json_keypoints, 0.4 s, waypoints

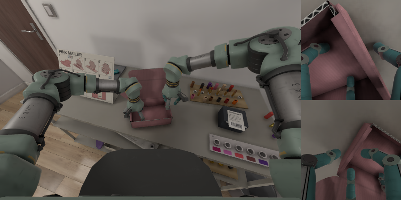R 519 -110 104, 1 -5 -100, -12 99 -5, 45, tips 0 -30 146, 26 15 147, -26 15 146. L 496 82 17, 0 -2 -100, -12 99 -2, 94, tips 0 56 146, 46 -27 147, -48 -28 147. Base. Head 0 49. Camera 102 1 614, 66 0 -75, 0 -100 0
{"right": {"points": [517.8, -104.6, 223.8, 522.6, -142.2, 105.4, 514.6, -78.1, 102.4], "thumb": [0.0, -30.3, 146.5], "index": [26.1, 15.3, 146.7], "middle": [-26.5, 15.1, 146.4]}, "left": {"points": [496.5, 84.8, 137.1, 489.7, 138.6, 15.9, 503.3, 25.8, 18.4], "thumb": [0.0, 55.6, 146.4], "index": [46.4, -26.7, 147.0], "middle": [-47.5, -28.5, 146.7]}, "base": [0.0, 0.0, 0.000], "head": [0.003, 0.851]}

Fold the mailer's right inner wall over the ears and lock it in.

{"right": {"points": [518.6, -107.6, 209.3, 523.9, -153.9, 94.0, 515.9, -90.0, 86.3], "thumb": [0.0, -30.6, 146.6], "index": [26.4, 15.8, 146.6], "middle": [-26.1, 15.6, 146.3]}, "left": {"points": [494.3, 82.4, 125.5, 487.3, 143.7, 5.5, 502.2, 21.5, 5.4], "index": [52.4, -34.7, 147.0], "middle": [-52.5, -30.5, 146.6]}, "base": [0.0, 0.1, 0.000]}
